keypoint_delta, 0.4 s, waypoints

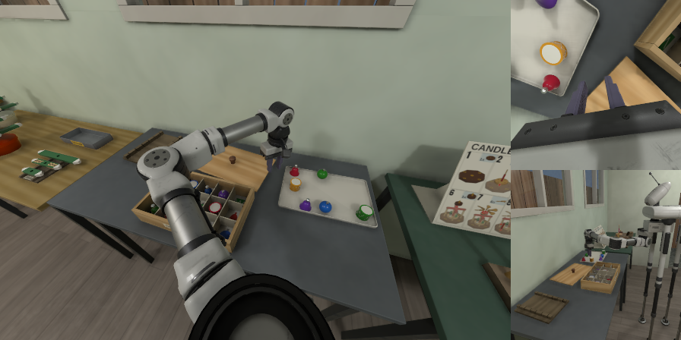R 75 470 498, -2 100 -1, -89 -2 -45, 32. Base. Camera 583, 0 70 72, 100 0 0

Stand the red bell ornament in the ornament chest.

R608515569496500499507501504 B500500500
